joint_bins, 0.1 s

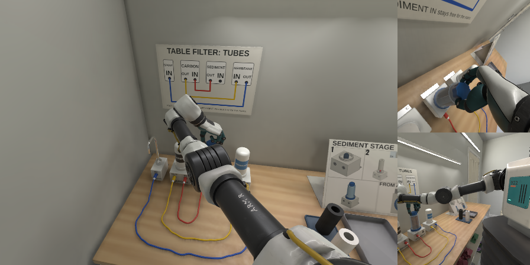R joints 69 14 22 -32 -99 99, 575 -488 229, 0 0 -100, -43 -90 0, 41, tips 15 19 125, 24 75 126, 7 75 125, -10 40 66, -21 39 59. Torso joints 422. Base. Head -36 33. Camera 68 -57 725, 68 -49 -55, -58 -81 0

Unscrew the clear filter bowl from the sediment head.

121 128 142 129 127 118 63 128 130 127 128 125 127 128 126 128 128 128 128 128 128 128 128 128 128 128 128 128
